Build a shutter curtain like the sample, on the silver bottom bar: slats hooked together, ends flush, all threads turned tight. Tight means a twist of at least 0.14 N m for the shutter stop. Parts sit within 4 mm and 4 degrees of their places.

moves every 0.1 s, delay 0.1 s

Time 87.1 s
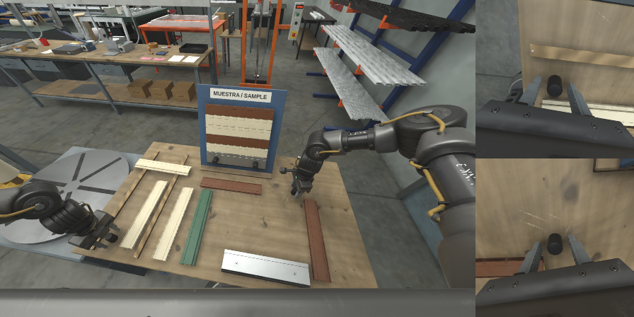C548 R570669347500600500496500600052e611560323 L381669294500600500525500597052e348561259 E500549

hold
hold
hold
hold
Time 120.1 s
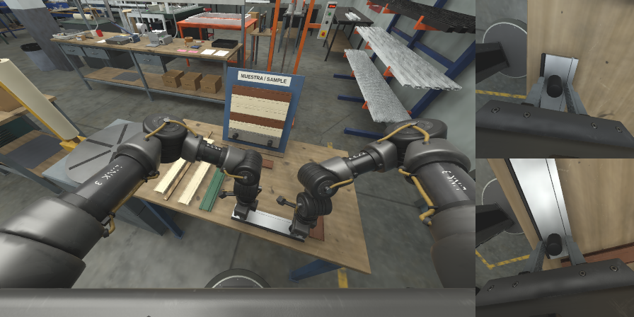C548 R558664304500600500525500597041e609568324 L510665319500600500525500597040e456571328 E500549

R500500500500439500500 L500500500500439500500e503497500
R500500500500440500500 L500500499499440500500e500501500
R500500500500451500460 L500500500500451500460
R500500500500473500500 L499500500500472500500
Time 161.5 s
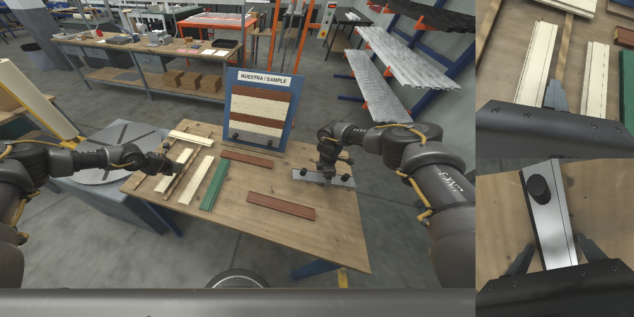C548 R614670368530595495485500401085e608570323 L430665378517581556596500471000e377572306 E500549

L499503500
L497500501
L493500502
L490499503
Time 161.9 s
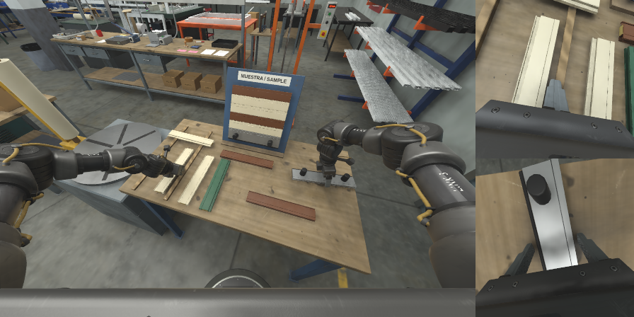C548 R614670368530595495485500401085e608570323 L429667379517581556596500471000e378574306 E500549

L490499503
L494499502
L498500501
hold
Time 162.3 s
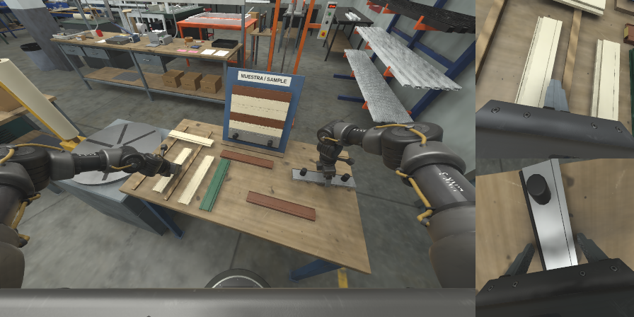C548 R614670368530595495485500401085e609570323 L426667380517581556596500471000e377574305 E500549

hold
L504492498
L505485494500500500540
L494484483500500500540
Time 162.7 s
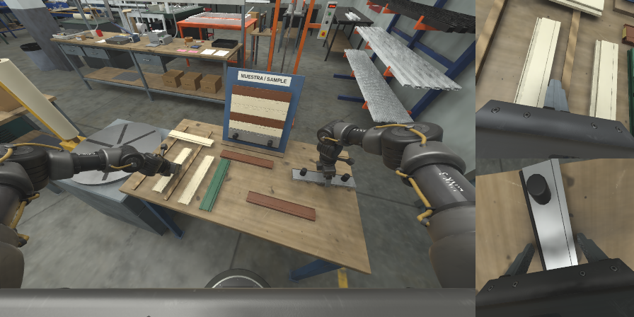C548 R614670368530595495485500401085e609570323 L427665379517581556596500471000e377573305 E500549

L481489469500500500540
L471492461500500500540
L468494458500500500540e468490464
L468496460500500500540
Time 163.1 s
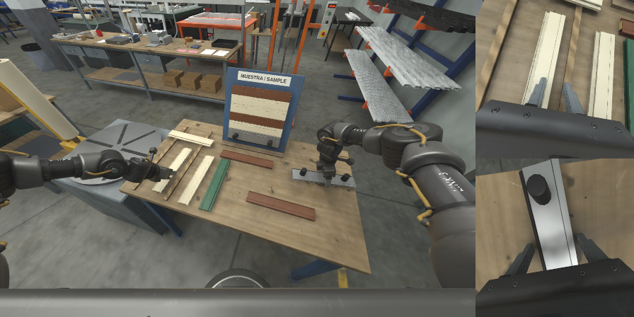C548 R614670368530595495485500401085e608570323 L419660366517581557596500471040e367569296 E500549

L472496463500500500528
L477497469
L483498478
L490500488
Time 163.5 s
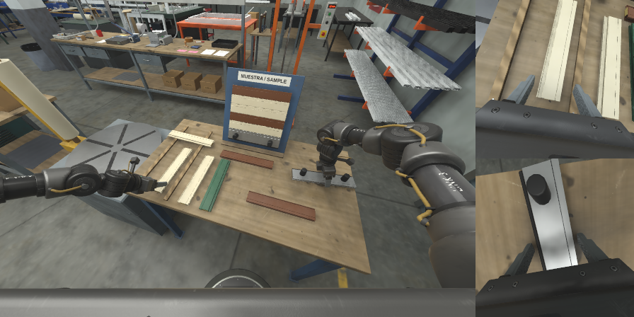C548 R614670368530595495485500401085e608571323 L409659353517581557596500471076e356567281 E500549

L497500496
hold
hold
hold
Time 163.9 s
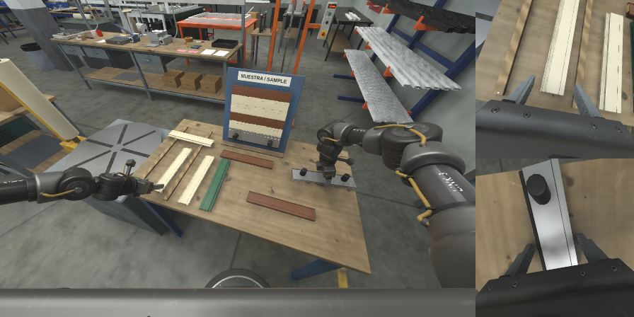C548 R614670368530595495485500401085e608571323 L407659350517581557596500471076e354566277 E500549

L500507500
L500514500500501500500
L501520499
L501520500
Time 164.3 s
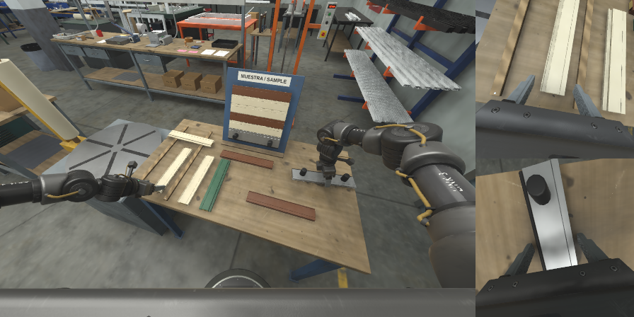C548 R614670368530595495485500401085e608571324 L407662350517581556596500471076e355568278 E500549

L500517499
L500512499
L500506500
L500503500
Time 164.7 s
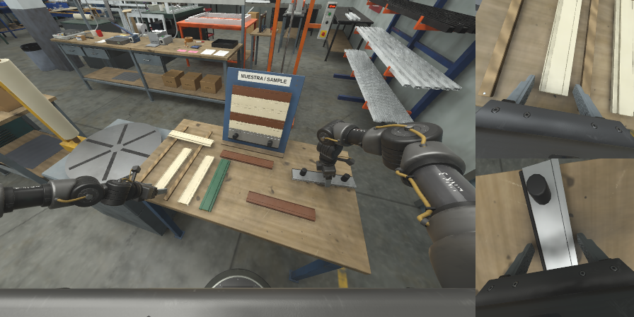C548 R614670368530595495485500401085e608571323 L407669350517581556595500470076e357572280 E500549

hold
L500500500500500500460
L500499500500500500460
L500499500500500500460
